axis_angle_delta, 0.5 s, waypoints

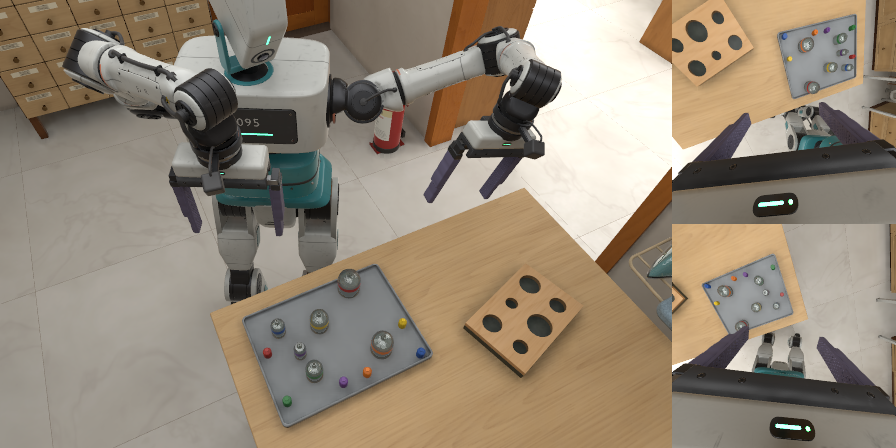R 439 31 1230, 0 0 -100, 0 -100 0, 128. L 285 436 1158, 7 -27 -96, 35 -90 27, 128. Base. Camera 918 208 1871, -61 -1 -80, -4 100 1

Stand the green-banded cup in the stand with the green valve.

right position: 0.0 0.0 0.0
left position: 4.6 -4.8 -10.0; rotation: -0.61 0.67 -0.42 6.6
base: 0.0 0.0 0.0
